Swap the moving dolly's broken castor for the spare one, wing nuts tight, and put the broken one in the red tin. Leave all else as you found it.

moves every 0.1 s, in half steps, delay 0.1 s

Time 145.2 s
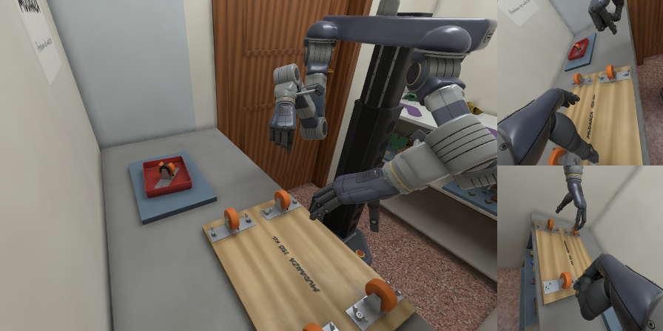C532 R532586410506599486481488403000t521544581i518546624m506544574r490540566l478539560e570595477 L552588341500600500591500457096t515512623i521394624m504393625r487393622l472396602e633568365

hold
hold
R499498503
Rt500501503i499505502m500500501
Rt499499517i498521505m500501514r500499506l500499501
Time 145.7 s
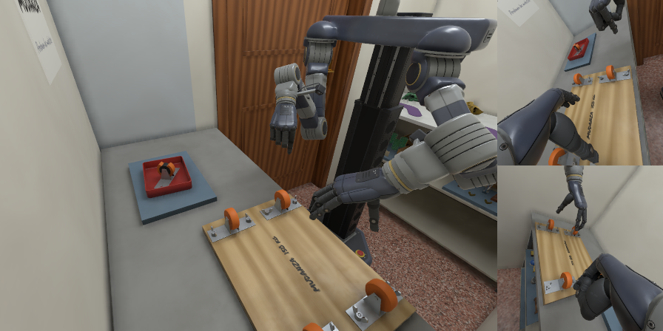C532 R532586410506599486481488403000t521544581i518546624m506544574r490540566l478539560e570596477 L552588341500600500591500457096t515512623i521394624m504393625r487393622l472396602e633569365

Rt496481538i498537505m499512535r499504530l501497516
Rt494452540i502545501m498543547r498526551l498513540
Rt495449526i504539496m498554536r498563548l495547546
Rt498464507i503524496m499545516r498564526l493563528
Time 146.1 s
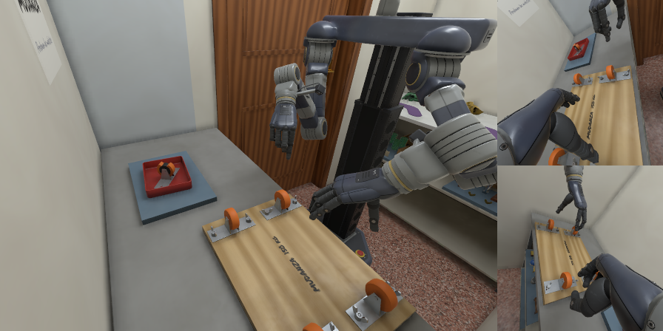C532 R532586410506599486481488403046t517516624i517587629m504567618r489550607l477540589e570596477 L552588341500600500591500457096t515512623i521394624m504393625r487393622l472396602e633569365

Rt499482497i503513496m500525501r500537506l496553504
Ri502507498m500513500r500515498l500522495
Rr500505499l500510495
hold
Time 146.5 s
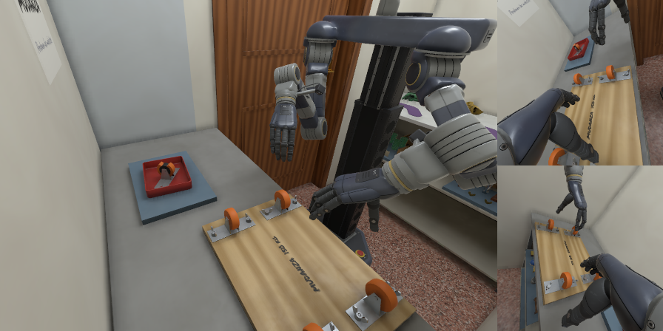C532 R532586410506599486481488403096t515488623i521605624m504604625r488603622l473599605e570596477 L552588341500600500591500457096t515512623i521394624m504393625r487393622l472396602e633569365

hold
hold
Rt507504502i500503499m500501500
Rt536526502i501509496m500509498r500504499
Rt558556488i503525486m500523494r498516494l497504497
